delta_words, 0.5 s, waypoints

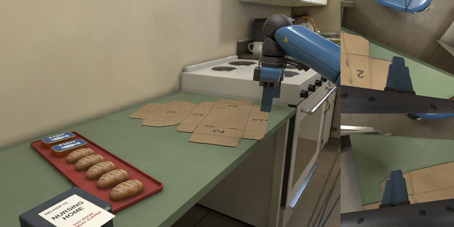R 464 319 1271, 0 100 0, -40 0 -92, 0. L 278 246 835, -4 100 6, -39 3 -92, 0. Base. Camera 1172, -1 30 95, 100 2 0

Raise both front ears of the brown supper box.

R up 1 near 1 tipaway 0 open 1 L near 2 tipaway 0 B551417534
